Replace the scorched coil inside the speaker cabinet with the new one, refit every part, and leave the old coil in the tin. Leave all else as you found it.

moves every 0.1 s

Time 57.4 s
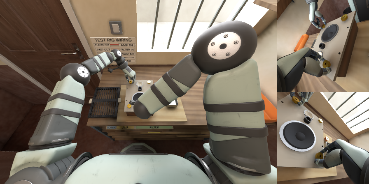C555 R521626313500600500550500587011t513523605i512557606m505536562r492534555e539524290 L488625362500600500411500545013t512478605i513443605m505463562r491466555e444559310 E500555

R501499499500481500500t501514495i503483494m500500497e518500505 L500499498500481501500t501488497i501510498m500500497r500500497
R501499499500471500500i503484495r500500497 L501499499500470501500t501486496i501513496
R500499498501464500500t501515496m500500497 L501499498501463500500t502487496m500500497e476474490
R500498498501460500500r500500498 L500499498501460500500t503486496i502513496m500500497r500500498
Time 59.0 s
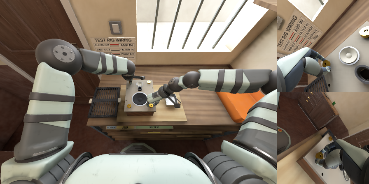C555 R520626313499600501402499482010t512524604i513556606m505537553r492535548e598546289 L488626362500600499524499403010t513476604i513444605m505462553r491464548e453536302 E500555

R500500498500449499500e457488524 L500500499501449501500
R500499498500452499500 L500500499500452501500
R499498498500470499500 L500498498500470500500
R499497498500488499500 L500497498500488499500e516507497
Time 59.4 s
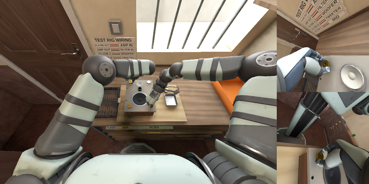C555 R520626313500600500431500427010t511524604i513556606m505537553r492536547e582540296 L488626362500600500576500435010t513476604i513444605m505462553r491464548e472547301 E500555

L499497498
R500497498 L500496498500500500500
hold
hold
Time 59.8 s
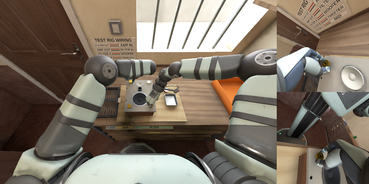C555 R520626313500600500433500426010t511524604i513556606m505537553r492536547e581539297 L488625362500600500577500437010t513476604i513444605m505462553r491464548e474546301 E500555

L499499499
Rt503513497i502484495
hold
hold
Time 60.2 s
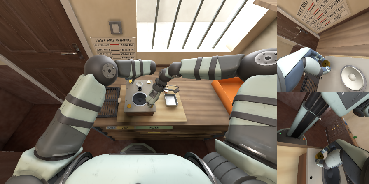C555 R520626313500600500433500426010t512524604i513555606m505537553r492536547e581539297 L488625362500600500577500437010t513476604i513444605m505462553r491464548e474546301 E500555

hold
L498499498
hold
hold
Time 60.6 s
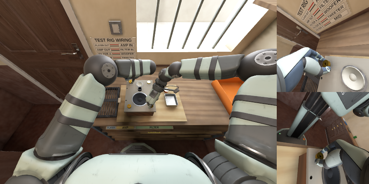C555 R520626313500600500433500426010t513524605i513555606m505537553r492536547e581539297 L488625362500600500577500437010t513476604i513444605m505462553r491464548e473546301 E500555

hold
R500493499 L499494499
R500488499500501500500 L498489499500501500500
R503486500500506500500 L495487499500508500500
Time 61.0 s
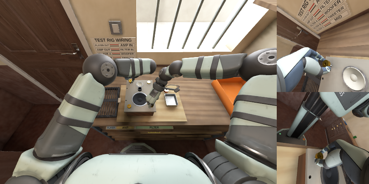C555 R520623313500600500432500426010t513523605i513555605m505537553r492536547e581538295 L487623362500600500577500436010t513476604i513444605m505462553r491464548e473544300 E500555

R506487502500513500500 L490488499500518500500
R508491504500526500500 L483492500500532500500
R509496504500538500500e542516481 L477497501500543499500
R511498505500545500500 L474500500499549499500
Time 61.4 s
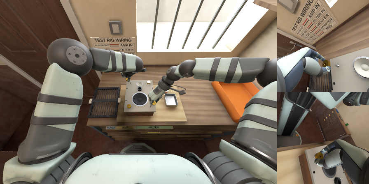C555 R524620315500600500411500455010t513523605i513555605m505537553r492536547e594541289 L481620363499600500543500410010t513476604i513444605m505462553r491464548e455533299 E500555

R513499506500545500500 L475502500500549499500
R514499506500545500500 L477506500500548499500
R514499506499545500500 L480513500500545499500
R514499507499546500500 L486526500500529500500
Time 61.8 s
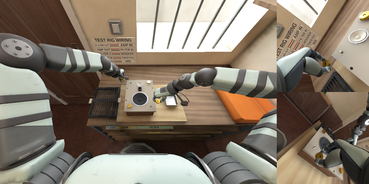C555 R530620318500600500402500520010t513523605i513555605m505537553r492536547e608545279 L472622363500600500475500403010t513476604i513444605m505462553r491464548e429532297 E500555

R514500507500545500500e512504487 L492539500500511500500e489529514
R515503507500545500500 L498546499
R514505506500544500500 L500546499
R510511505501537500500 L499540499t502487497r500499499
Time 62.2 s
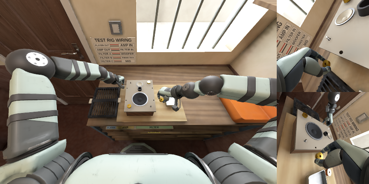C555 R536621321500600500436500577010t513523605i513555605m505537553r492536547e610545275 L470640364500600500466500406010t513476604i513444605m505462553r491464548e427544302 E500555

R508520503501527500500 L498532498
R505531501500515500500 L499522498
R502539500 L500512499
R501543499500501500500 L501504499
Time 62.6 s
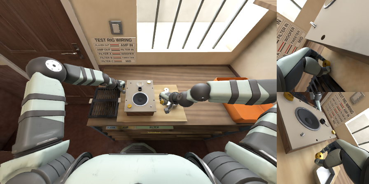C555 R539634322500600500457500590010t513523605i513555605m505537553r492536547e607548282 L470651364500600500466500406010t514476605i513444605m505462553r491463547e429551305 E500555

R501542499e498530514
R500536499e500530510
R500529499e500524507
R500519500e499516505
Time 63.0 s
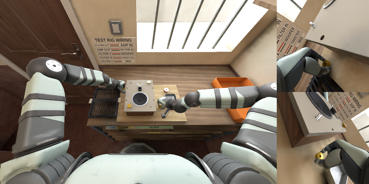C555 R539649322500600500458500591010t513523605i513555605m505537553r492536547e606560287 L470651364500600500466500406010t513476605i513444605m505462553r491463547e428551306 E500555

R500511499e499510503
R500504499e499505502
Re499502502
R500502499
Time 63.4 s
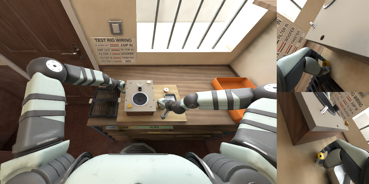C555 R539652323499600500457499590010t513523605i513555605m505537553r492536547e606562287 L470651364500600500466500406010t513476605i513444605m505462553r491463547e428551306 E500555

Rt500514495
R500502499500500499500t500511497i501489497 Lt502490497i501510497
R500501499t500504499i500496499 Lt500497499i500503499
Rt500500501i500501500 L500500499t500501500i500499500
R500500499t500499500
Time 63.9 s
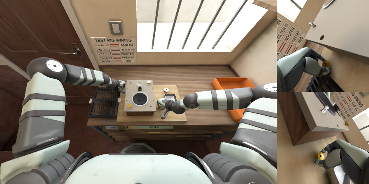C555 R539652323500600501458500591012t513522605i513555605m505537553r492536547e606562288 L470651364500600500466500406012t513477605i513443605m505462553r491463547e428551306 E500555

Ri500501500 L500499499i500499500
R500499498t500499500 L500498499t500501500
R500496498t500496500i500503500 L499495499t500503500i500497500
R500484499t500492500i501507500m500499503r500499502 L499484499t500508500i500493500m500501503r500501502
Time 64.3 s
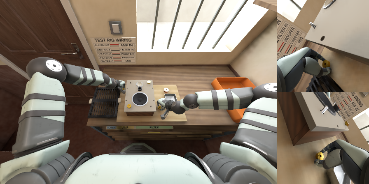C555 R539651322500600500457500591014t513521605i513558605m505537553r492536547e606561287 L470650364500600500466500406014t513479605i513442605m505462553r491463547e428550305 E500555

R499470499t500491500i500510500m500500505r500499504 L500470499t500510500i500491500m500500505r500501504
R498456498i500507500m500500505r500500505 L501455498t500507500i500494500m500500505r500501504
R499448499500500500500m500500505r500499505e501467486 L500447498m500500505r500501505e494470484
R498445501m500500504r500499504e501466483 L501445495m500501504r500501504
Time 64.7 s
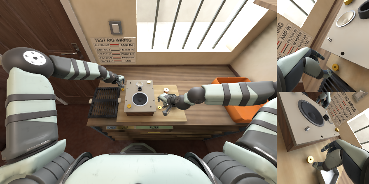C555 R539635322500600501457500590027t513512605i513566605m505537559r492535552e606549283 L470633363500600500466500406027t513488605i513434605m505463559r492465551e426539300 E500555

R496448505499503500500m500500503r500499503e494468488 L502450491500502500500m500501503r500501504
R491463517499516500500m500500502e471465508 L505466484500517500500
R485480529500530500500r500500501e444465528 L507484477499533500500m500500501
R478492539500539500500e424472538 L508496471499542499500
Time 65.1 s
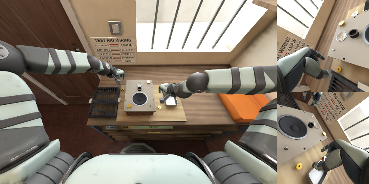C554 R535619330500600500479500598027t513512605i513567605m505537562r492534555e594535286 L472618357499600500444500417027t513488605i513433605m505464562r492466555e420530293 E500555

R476498545500544500500e415485537 L510500466499545499500
R477500546500545500500e416499532 L512499462500545499500
R479500544500545500500e416508524 L514499461500545500500
R482500538501541500500e419510513 L514498464500541500500
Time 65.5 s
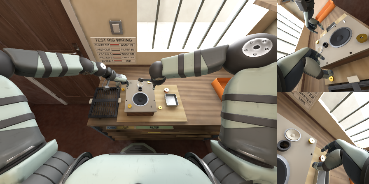C555 R527618349500600499542501591027t513512605i513567605m505537562r492534555e561532298 L478618342500600500405500468027t513488605i513433605m505464562r492466555e417531290 E500555

R484500535501537500500e420514504 L513499467500538500500
R486501529501529500500e435520501 L512499467500539499500
R490505519501518500500 L513499465499541499500
R496507509501509500500 L515499463499543500500
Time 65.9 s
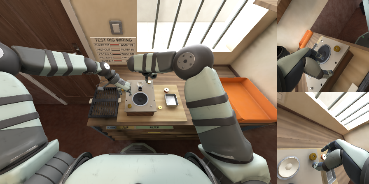C555 R521620361500600499576500564027t513512605i513567605m505537562r492534555e535539299 L483618327500600500404500527027t513488605i513433605m505464562r492466555e423529292 E500555

L516499462500544500500
R502501499 L514501467500538500500
L508504477500525500500
L503505488500513500500
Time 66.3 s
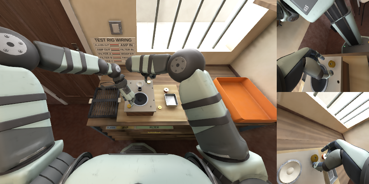C555 R520621362500600500578500562027t513512605i513567605m505537562r492534555e532541300 L487619314500600500430500572027t513488605i513433605m505464562r492466555e433526294 E500555

hold
hold
hold
hold
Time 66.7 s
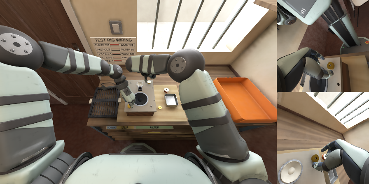C555 R520621362500600500578500562027t513512605i513567605m505537562r492534555e533541300 L487620313500600500434500575027t513488605i513433605m505464562r492466555e436526294 E500555

hold
L501499499
R502499499 L502499499
L503500499
